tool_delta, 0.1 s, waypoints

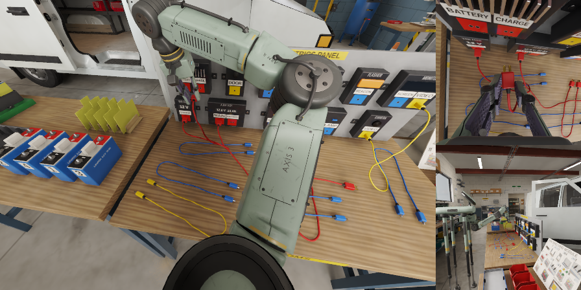R -91 287 521, 22 94 24, 98 -20 -9, 23. Base. Head 8 46. Camera 530, 0 72 69, 100 0 0

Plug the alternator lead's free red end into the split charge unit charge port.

R533499515497499507477 B500500500 E501499
